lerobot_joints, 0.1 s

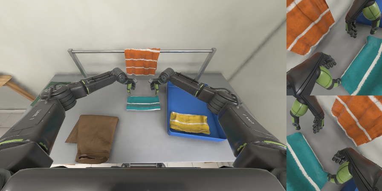R joints 64 23 -76 66 60 -56 23, 598 -89 68, -18 0 -98, 91 39 -16, 47, tips 15 16 125, 21 78 126, 4 78 126, -13 78 121, -27 80 109. L joints 69 23 -86 65 66 -51 25, 602 94 67, -17 1 -99, -91 38 16, 47, tips 15 -16 125, 21 -78 125, 4 -78 125, -13 -78 122, -28 -80 110. Torso joints 470. Base. Head 0 52. Camera 101 0 651, 61 0 -79, 0 -100 0
{"right_j1.pos": 64.0, "right_j2.pos": 22.5, "right_j3.pos": -76.2, "right_j4.pos": 66.0, "right_j5.pos": 59.8, "right_j6.pos": -56.0, "right_j7.pos": 23.0, "right_grip.pos": 49, "right_thumb_x.pos": 15.2, "right_thumb_y.pos": 16.0, "right_thumb_z.pos": 124.6, "right_index_x.pos": 21.5, "right_index_y.pos": 77.6, "right_index_z.pos": 125.5, "right_middle_x.pos": 4.1, "right_middle_y.pos": 77.6, "right_middle_z.pos": 125.7, "right_ring_x.pos": -12.7, "right_ring_y.pos": 78.0, "right_ring_z.pos": 121.4, "right_little_x.pos": -27.4, "right_little_y.pos": 80.0, "right_little_z.pos": 109.5, "left_j1.pos": 69.3, "left_j2.pos": 23.4, "left_j3.pos": -86.4, "left_j4.pos": 65.5, "left_j5.pos": 65.7, "left_j6.pos": -51.1, "left_j7.pos": 25.4, "left_grip.pos": 49, "left_thumb_x.pos": 14.7, "left_thumb_y.pos": -16.1, "left_thumb_z.pos": 124.5, "left_index_x.pos": 21.2, "left_index_y.pos": -77.6, "left_index_z.pos": 125.4, "left_middle_x.pos": 3.8, "left_middle_y.pos": -77.9, "left_middle_z.pos": 125.3, "left_ring_x.pos": -12.6, "left_ring_y.pos": -78.1, "left_ring_z.pos": 121.8, "left_little_x.pos": -27.8, "left_little_y.pos": -80.0, "left_little_z.pos": 109.5, "t1.pos": 470.1, "forward.pos": 0.0, "left.pos": 0.0, "turn_left.pos": 0.0, "pan.pos": 0.0, "tilt.pos": 52.1}

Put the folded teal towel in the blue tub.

{"right_j1.pos": 63.2, "right_j2.pos": 25.4, "right_j3.pos": -75.5, "right_j4.pos": 69.1, "right_j5.pos": 62.7, "right_j6.pos": -54.2, "right_j7.pos": 16.0, "right_grip.pos": 49, "right_thumb_x.pos": 15.4, "right_thumb_y.pos": 15.5, "right_thumb_z.pos": 124.6, "right_index_x.pos": 21.4, "right_index_y.pos": 78.0, "right_index_z.pos": 125.5, "right_middle_x.pos": 4.1, "right_middle_y.pos": 77.8, "right_middle_z.pos": 125.7, "right_ring_x.pos": -12.7, "right_ring_y.pos": 78.4, "right_ring_z.pos": 121.4, "right_little_x.pos": -27.3, "right_little_y.pos": 80.3, "right_little_z.pos": 109.5, "left_j1.pos": 68.8, "left_j2.pos": 26.2, "left_j3.pos": -85.9, "left_j4.pos": 68.9, "left_j5.pos": 67.6, "left_j6.pos": -49.3, "left_j7.pos": 18.9, "left_grip.pos": 49, "left_thumb_x.pos": 14.8, "left_thumb_y.pos": -15.6, "left_thumb_z.pos": 124.5, "left_index_x.pos": 21.2, "left_index_y.pos": -78.0, "left_index_z.pos": 125.4, "left_middle_x.pos": 3.8, "left_middle_y.pos": -78.2, "left_middle_z.pos": 125.3, "left_ring_x.pos": -12.6, "left_ring_y.pos": -78.4, "left_ring_z.pos": 121.8, "left_little_x.pos": -27.7, "left_little_y.pos": -80.3, "left_little_z.pos": 109.5, "t1.pos": 470.1, "forward.pos": 0.0, "left.pos": 0.0, "turn_left.pos": 0.0, "pan.pos": 0.0, "tilt.pos": 52.1}
